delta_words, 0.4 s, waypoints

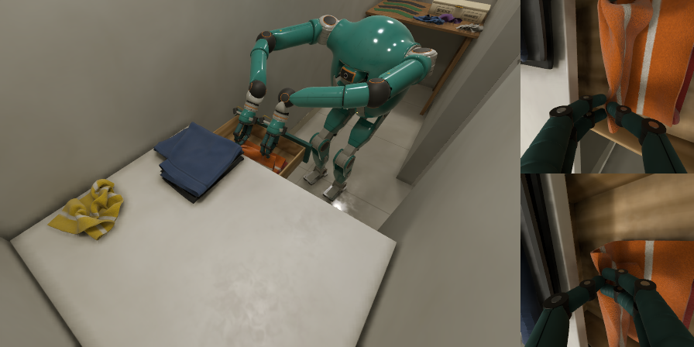R -80 709 789, -34 83 -45, 48 56 67, 0, tips 0 -12 145, 12 1 146, -12 -3 143. L 44 694 705, -29 88 -38, 52 48 70, 0, tips 0 8 145, 12 -9 146, -12 -7 147. Base. Camera 1490, 2 76 65, 100 -2 0

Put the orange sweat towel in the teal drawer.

R right 8 down 4 away 10 tipaway 0t500526485i500479488m500485492 L right 6 down 7 away 7 tipaway 0t500472483i500521489m500523488 B500500500
